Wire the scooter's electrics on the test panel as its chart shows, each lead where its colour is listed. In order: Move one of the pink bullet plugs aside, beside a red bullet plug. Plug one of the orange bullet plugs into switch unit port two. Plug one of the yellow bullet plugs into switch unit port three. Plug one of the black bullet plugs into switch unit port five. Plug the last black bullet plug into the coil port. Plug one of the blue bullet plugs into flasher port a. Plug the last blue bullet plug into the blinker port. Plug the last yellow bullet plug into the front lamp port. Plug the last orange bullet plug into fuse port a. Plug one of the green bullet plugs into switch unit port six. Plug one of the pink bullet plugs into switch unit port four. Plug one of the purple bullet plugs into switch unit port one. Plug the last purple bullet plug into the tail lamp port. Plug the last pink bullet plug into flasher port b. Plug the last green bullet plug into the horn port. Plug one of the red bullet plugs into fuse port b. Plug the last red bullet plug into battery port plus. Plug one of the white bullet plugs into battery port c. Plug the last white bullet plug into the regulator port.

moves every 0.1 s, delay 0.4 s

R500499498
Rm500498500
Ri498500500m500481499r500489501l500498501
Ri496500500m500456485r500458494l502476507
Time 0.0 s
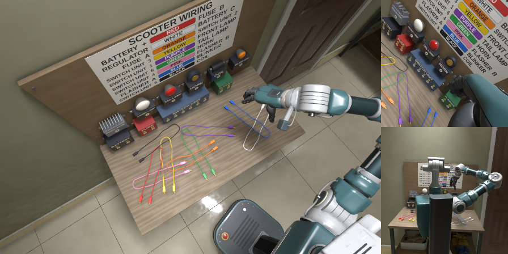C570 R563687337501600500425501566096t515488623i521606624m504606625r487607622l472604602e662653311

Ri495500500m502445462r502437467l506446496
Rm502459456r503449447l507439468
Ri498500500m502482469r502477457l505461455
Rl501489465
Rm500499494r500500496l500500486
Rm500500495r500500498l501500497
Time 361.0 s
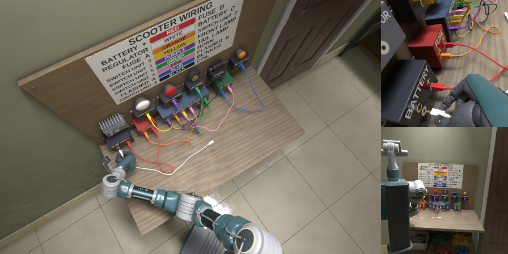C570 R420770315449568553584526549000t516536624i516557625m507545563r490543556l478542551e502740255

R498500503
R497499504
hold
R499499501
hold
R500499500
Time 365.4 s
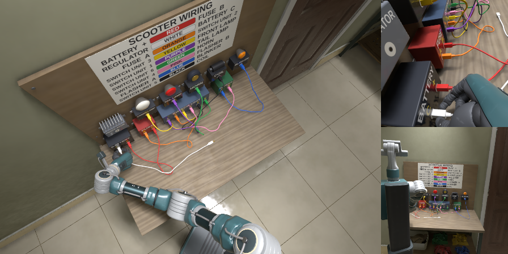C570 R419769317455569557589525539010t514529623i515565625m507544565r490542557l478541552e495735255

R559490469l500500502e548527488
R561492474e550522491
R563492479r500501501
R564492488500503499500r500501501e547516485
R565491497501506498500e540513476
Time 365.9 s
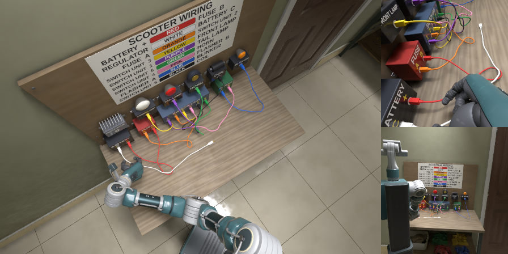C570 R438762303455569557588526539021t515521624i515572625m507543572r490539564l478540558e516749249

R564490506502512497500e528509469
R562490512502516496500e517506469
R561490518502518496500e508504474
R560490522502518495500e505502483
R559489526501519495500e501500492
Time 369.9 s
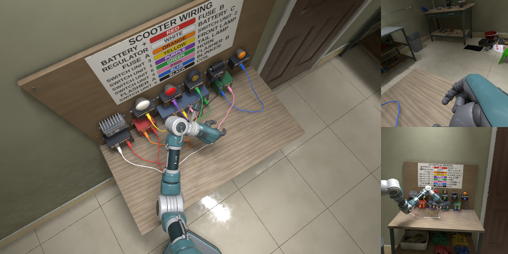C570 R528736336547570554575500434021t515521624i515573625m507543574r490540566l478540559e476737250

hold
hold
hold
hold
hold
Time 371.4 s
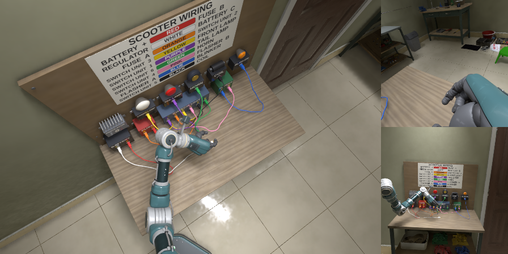C570 R526745323547570554576500434021t515521624i515573625m507543574r490540566l478540559e472744238

R485532524
R478519537
R478510536
R484506526
R492502512
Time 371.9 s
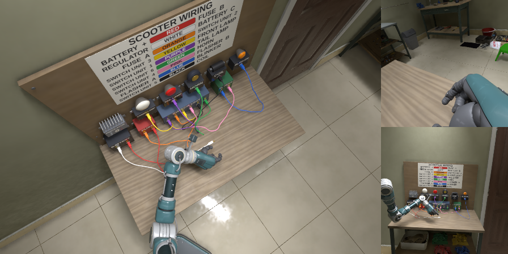C570 R529765319547570554576500435021t515521624i515573625m507543574r490540566l478540559e474748230

hold
hold
R500499499
hold
R501501499t500503500i500498500
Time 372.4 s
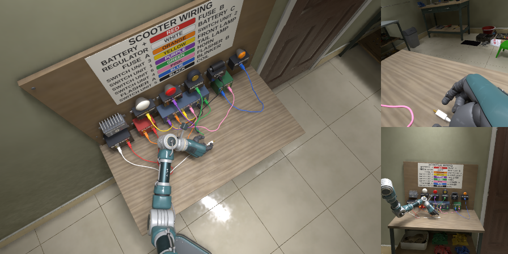C570 R521770332547570554575500434021t515521624i515573625m507543574r490540566l478540559e473743240

R507510497t500504500
R512520495500501501500t501512498i501489498m500500498r500500498l501500499
R511521495t500501500i500499500m500500501r500500501l501499500
R506516497t501508498i501492499m500500499r500500499l501500499
R502510498t500495501i499503501m500500501r500500501l500500501
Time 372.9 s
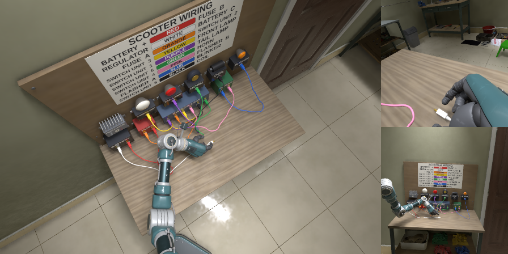C570 R521770332547570554576500434020t515523624i515572625m507543574r490540566l478540559e473743240

R501507498
hold
R500501499
hold
hold
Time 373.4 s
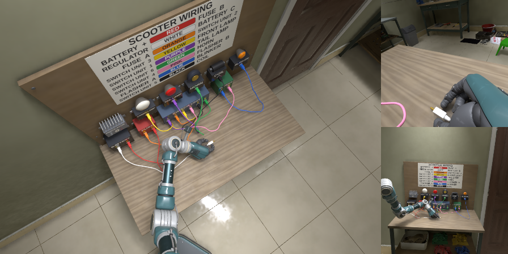C570 R525779331547570554575500434011t515528624i516566625m507543573r490540565l479539559e476744240

R500499498t500504500i500498500
R500498497t500506500i500495500
Rt500506500
R501499498t500505500i500495500
Rt500505500i501495500
Rt500505500i501495500
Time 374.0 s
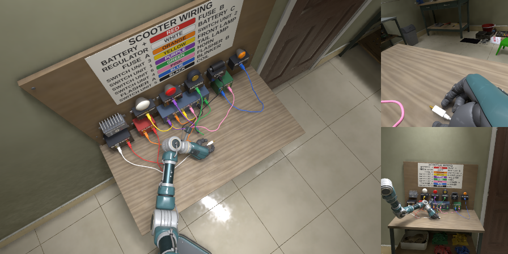C570 R525779331547570554575500434010t515529625i515566625m507543574r490540566l479539560e476744239

Rt500505500i501495500
Rt500501500i500497500
Rt500509497i501491497m500500499r500500499l500500499
Rt502519492i503481492m500500497r500500497l500500497
Rt503527488i505475488l501500497
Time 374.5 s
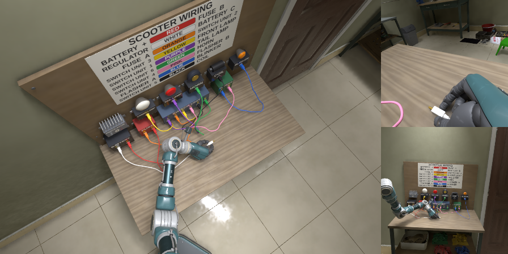C570 R525779331547570554575500434002t515534625i516560626m507543574r490540566l479539560e476744239

R500498499m500500497r500500497
R500495499m500500497r500500497l501501498
R500492499i505475488m500500497l500500498
R500486498m500500497r500500497l500500498
R500483498m500500497r500500497l500500498
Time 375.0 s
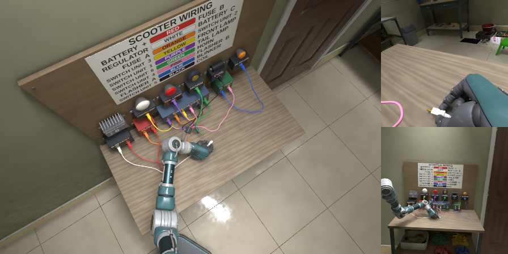C570 R525779331547570554575500434000t514537624i516558625m507544570r490540562l479540557e476744239

R500487498
R501494499m500500497r500501498l500501498
R501498499500500499500
hold
Rt505525489m500501498r499501499l500501498
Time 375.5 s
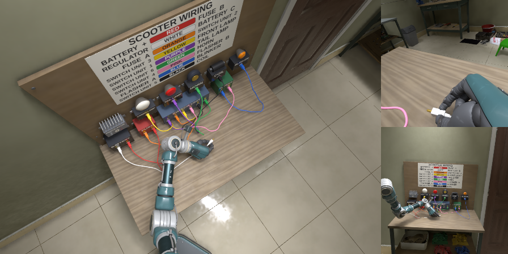C570 R525774331547570554575501434000t514537624i516558625m507544566r490540559l479540553e475744239

R501498497
R507492488
R513484476r500501499
R518475462
R516469455501498500500
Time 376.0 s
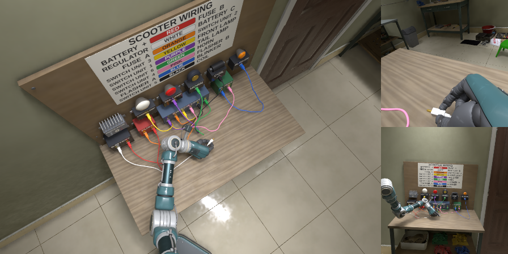C570 R525773331547570554575500434000t515537624i516558625m507545563r490541557l478542551e475744239

R494466459502490501500e496515460
R467468470502482503500e490511458
R448473482502477503500e486507463
R442477492503477503500e501507471
R440481498503477504500e517508481
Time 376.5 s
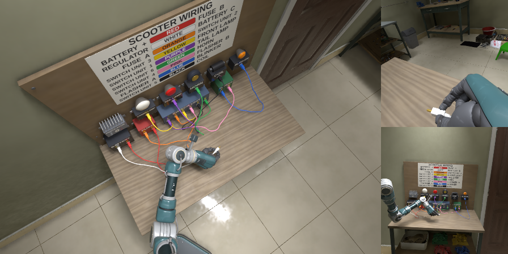C570 R530761314543570557579501438000t515537624i516558625m507545563r490542556l478542551e474751224

R440483500502476505500e524507490
R439485502501476505500e516504496
R439486503501476505500e504501499
R438486505501476505500e495499502
R438486506501476505500e502499510
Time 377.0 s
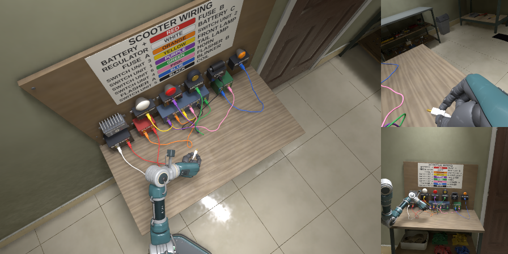C570 R499750310512569571596509474000t515537624i516558625m507545563r490542556l478542551e476755210

R438486507500476505500e504498516
R439487507499475505500e510497523
R438486508499475505500e514495532
R439487510499476505500e519492541
R440490514499479504500e505489539
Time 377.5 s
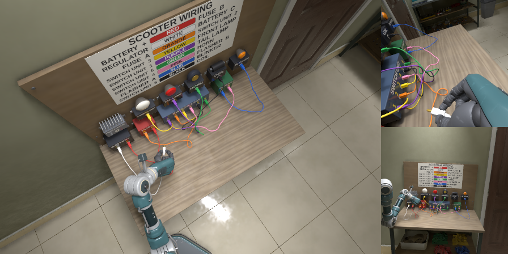C570 R467743312477569569597517515000t515537624i516558625m507545563r490542556l478542551e478755212

R443492518498482504500e489486531
R458497520499489503500e483487522
R477501520
R492503513
R499500505
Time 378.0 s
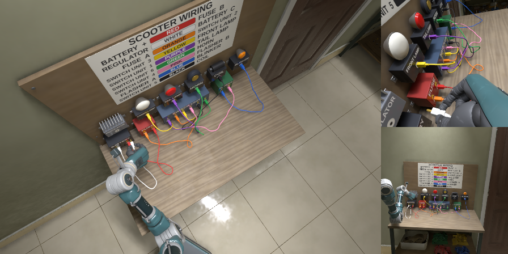C570 R434738318449568553583525549000t515537624i516558625m507545563r490542556l478542551e480751229

R501499499500500500500
hold
R501499499
hold
Rt506524490r500501500
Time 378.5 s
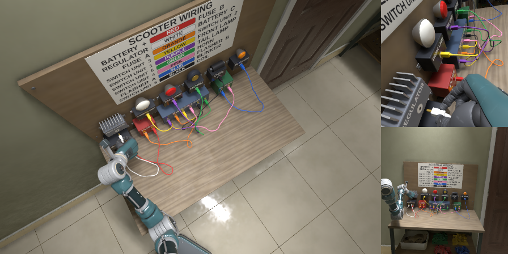C570 R428739323446567551581526552000t515537624i516558625m507545563r490542556l478542551e476748232

hold
hold
hold
hold
hold
hold
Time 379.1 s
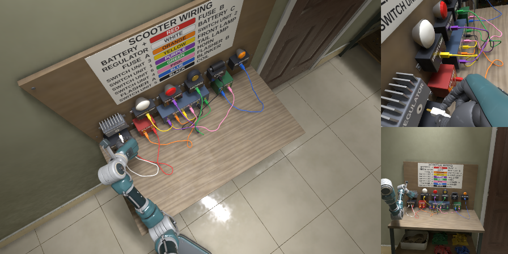C570 R428739324446567551581526552000t516537624i516558625m507545563r490543556l478542551e476748232

hold
R498500503500498500500
R496500506500496500500
R496499506500495500500
R497499503t503525489
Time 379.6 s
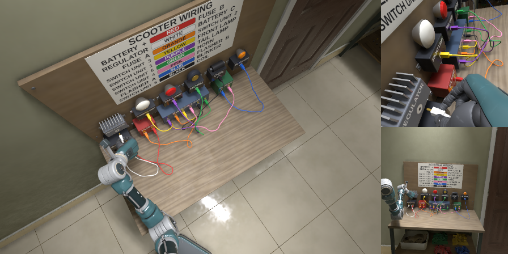C570 R428739324446567550581526552000t516537624i516558625m507545563r490543556l478542551e476748232

R498499501
R499499499500499500500
hold
hold
R501500499
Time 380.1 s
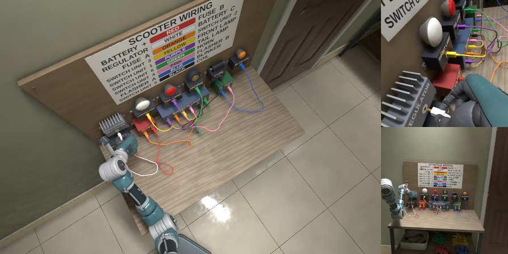C570 R426739326444568547578526557000t516537624i516558625m507545563r490543556l478542551e476747234

hold
hold
R500499499500501500500
R500500501
R498500503501501500500
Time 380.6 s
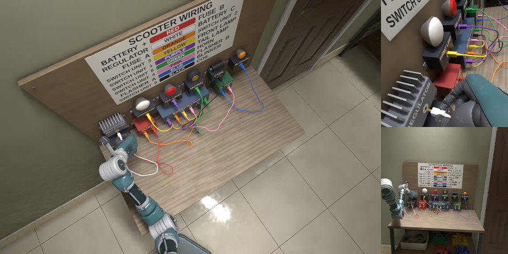C570 R426739326443568547578526557000t515537624i516558625m507545563r490543556l478542551e477747234

R498499504
R498499503
R499499501
hold
hold
R497499501499502500500
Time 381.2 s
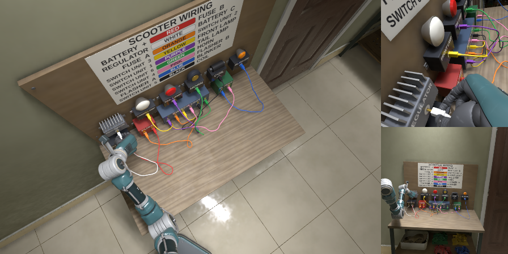C570 R426739328444567548579525556000t515537624i516558625m507545563r490543556l478542551e476747235

R495499502499503500500
R493499503499505500500t507524490
R493500504499505499500
hold
R496500503500501500500
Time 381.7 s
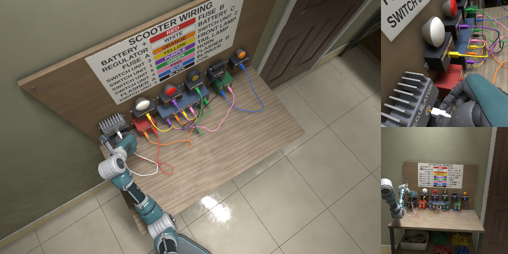C570 R425739328445568548580526555000t514537624i516558625m507545563r490543556l478542551e474746236

hold
hold
R495501502500501500500
R494501503500502500500
R493500503500503500500
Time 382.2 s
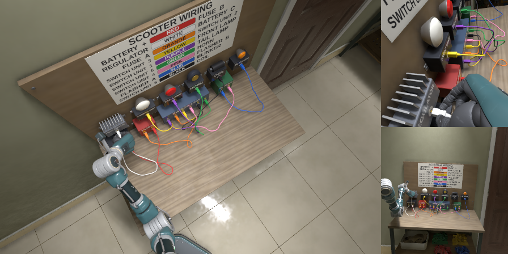C570 R424739329448569551583526550000t514537624i516558625m507545563r490543556l478542551e471744236

R493500504499503500500
R493501504
hold
hold
R498500501t504512496i502487495
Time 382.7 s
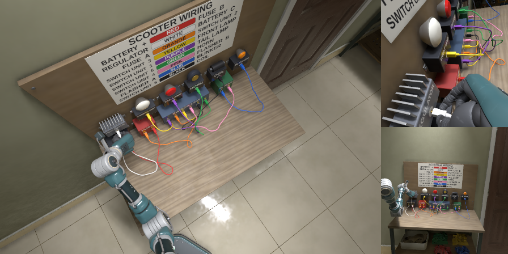C570 R424739329450569552585526547000t513537624i516558625m507545563r490543556l478542551e469743237

R500500500t499500500i500499500
R501500499t500499500i500501500
R500500499t501498500i500501500
Rt501498500i500501500
R501497496t501498500i500502500
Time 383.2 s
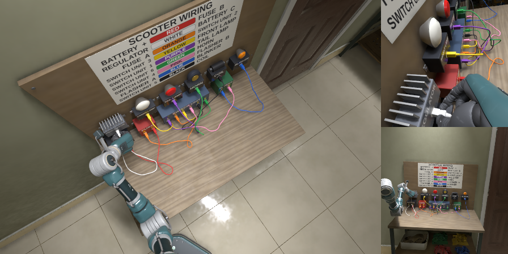C570 R424739330451570552585526546001t513537624i516560625m507545563r490543556l478542551e469743237

R507491487t501491500i500509499m500499504r500499502l500499503e506502499
R514487476500500499500t501487500i499514499r500498506
R523489461i499511500m499499508r500499505l501498506
R528496449t501494501i500504501l501499503
R531504443m499500506r500500502l500500502e528523465
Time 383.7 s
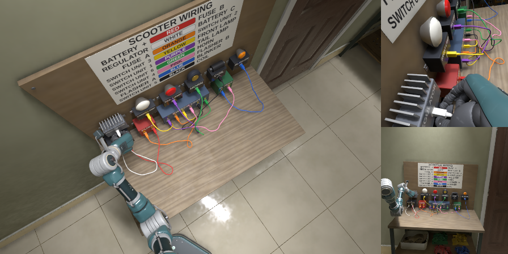C570 R424738328451570552585526546006t514533624i516564625m507544564r490543557l478541551e470744237

R530510445i500498500r500500502l500500502e531521462
R524511457m500500502r500500502e526515467
R516508470m500500501r500500502e518509476
R508504485l500500502
Rr500499501
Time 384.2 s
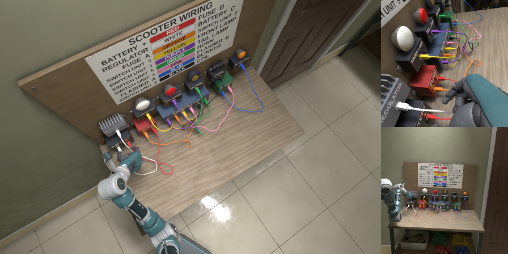C570 R438737305451570552585525546022t515522625i515573626m506543573r490541563l478540556e481753222

R500500498r500499501
Rr500499501
R500499498l501499500
Rr500500501
hold
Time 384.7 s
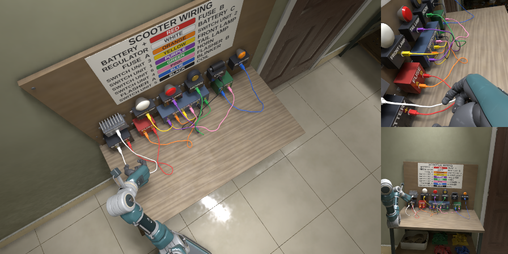C570 R442739297451570552585525546021t515522625i515573625m506543574r490540565l478540559e486755216

hold
hold
hold
hold
hold
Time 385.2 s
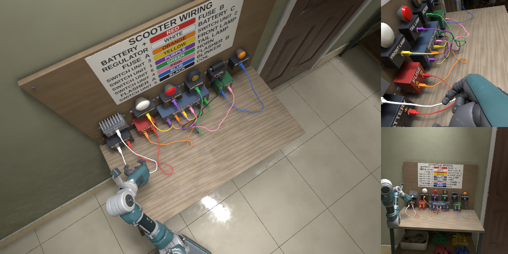C570 R442739297451570552585525546021t515522625i515573625m506543574r490540566l479539559e486755216

hold
hold
hold
hold
hold
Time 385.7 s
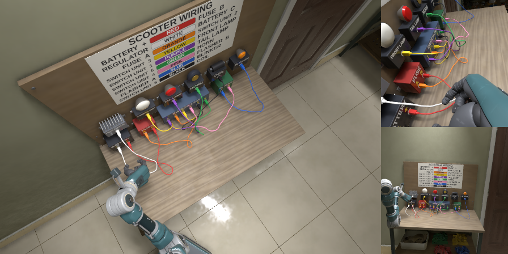C570 R442739297451570552585525546021t515522625i515573625m506543574r490540566l479539559e486755216

done
